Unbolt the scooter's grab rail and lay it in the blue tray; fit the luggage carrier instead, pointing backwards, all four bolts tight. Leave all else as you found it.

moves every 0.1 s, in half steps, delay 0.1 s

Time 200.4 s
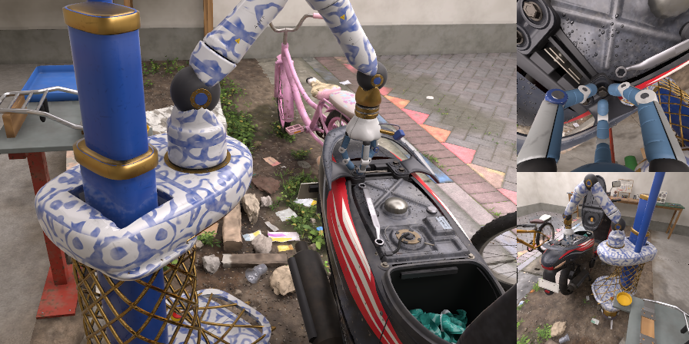C529 R571663549500600500414500448021t500481646i515509646m484509646e519539541

R500502500500500500500
Ri496498500m504498500
Rt500504500i496498500m504498500
Rm503498500
Rt500501500i498499499m502499499
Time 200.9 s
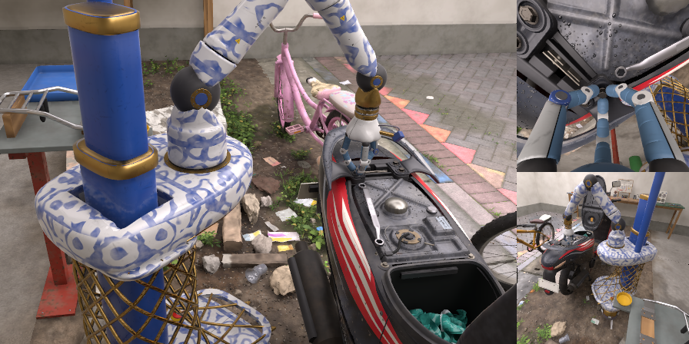C529 R571663549500600500414500448012t500486647i511507647m488507647e519539541

Rt500504497i493496495m507496495
Rt500508495i488493492m512493492
R500500500500468500500t500509495i487492492m512493492
R500498500500420500500i488493493
R500498500500392500500m511494494
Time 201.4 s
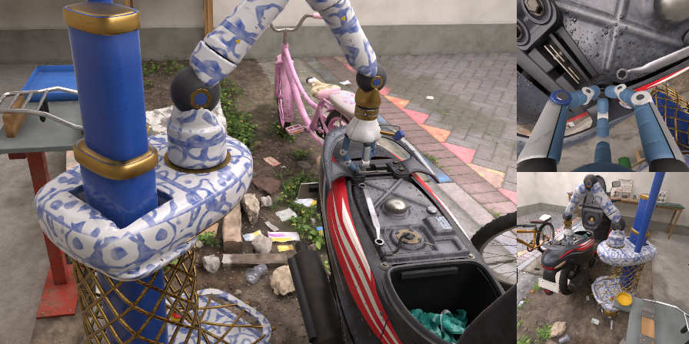C529 R571663549500600500432500427009t500487645i509507645m489505645e520539539

R500498500501382502500
R500498500501382502500i491491493m512497494
R500498500503382500500e509502458
R498498501503382500500i492490493m513498494
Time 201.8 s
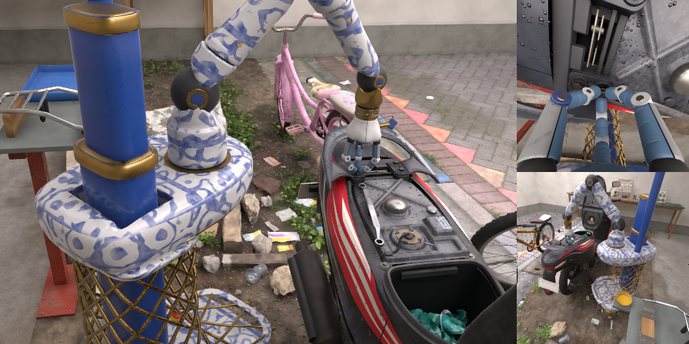C529 R571663549500600500514500401008t500488645i508507645m489504645e522539531

R498498501502382499500
R498498501500382500500e510506460
R500498500501382502500i491489493m512498494
R500498500501382502500
